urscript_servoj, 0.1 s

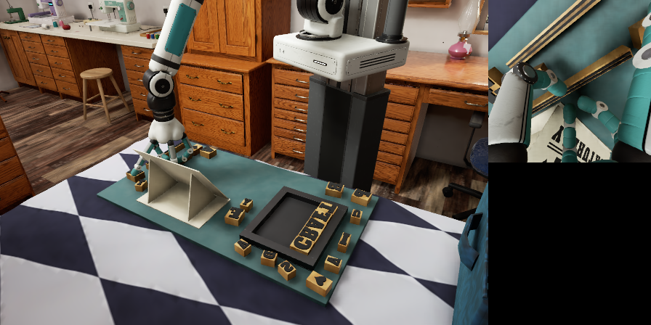R joints 2 54 97 0 29 -119, 601 -15 40, 0 0 -100, -45 89 0, 22, tips 0 -19 132, 113 -37 129, 11 15 132, -11 15 133, -113 -37 129. Torso joints 741. Base. Camera 847 866 567, -42 -74 -52, -86 51 -4
servoj([0.0304, 0.9377, 1.6930, 0.0079, 0.5073, -2.0707])
rq_move(219)
set_thumb([0.000, -0.019, 0.132])
set_index([0.113, -0.037, 0.129])
set_middle([0.011, 0.015, 0.132])
set_ring([-0.011, 0.015, 0.133])
set_little([-0.113, -0.037, 0.129])
set_torso([0.741])
set_base([0.000, 0.000, 0.0000])

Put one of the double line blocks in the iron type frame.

servoj([0.0313, 0.9621, 1.6832, 0.0080, 0.4908, -2.0716])
set_thumb([0.000, -0.020, 0.132])
set_middle([0.012, 0.016, 0.132])
set_little([-0.114, -0.037, 0.128])
